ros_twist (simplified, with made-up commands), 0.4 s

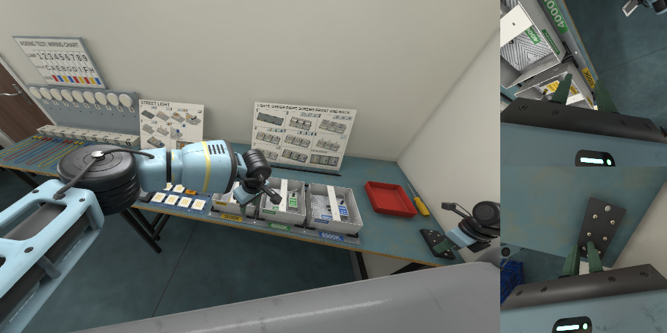R 260 -715 31, 0 0 -100, 17 -98 0, 15. L 457 -55 135, 10 8 -99, -53 85 2, 42. Base. Head -8 42. Camera 111 -12 639, 74 -10 -67, -14 -99 0

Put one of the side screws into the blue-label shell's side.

right_twist: {linear: {x: -0.001, y: 0.000, z: -0.001}, angular: {x: 0.00, y: 0.00, z: 0.00}}
right_gripper: {position: 0.000}
left_twist: {linear: {x: 0.000, y: 0.000, z: 0.000}, angular: {x: 0.00, y: 0.00, z: 0.00}}
left_gripper: {position: 0.042}
cmd_vel: {linear: {x: 0.000, y: 0.000}, angular: {z: 0.000}}
head: {pan: 0.00, tilt: 0.00}
